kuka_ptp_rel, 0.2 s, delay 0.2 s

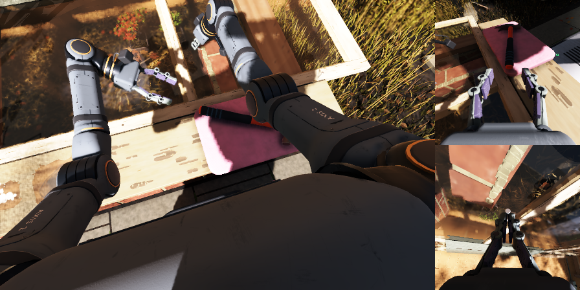R joints 53 -2 40 14 -60 -33, 773 -141 475, 54 24 -81, -49 87 -7, 2. L joints 39 -3 62 59 -112 80, 534 6 535, -31 -81 -50, -89 43 -14, 59. Torso joints 309. Camera 111 -18 1019, 38 -12 -92, -30 -95 0

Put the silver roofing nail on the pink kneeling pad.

R: PTP_REL {A1 -5.95, A2 0.30, A3 11.26, A4 -1.25, A5 -4.83, A6 2.65}
R: GRIP(0.0)
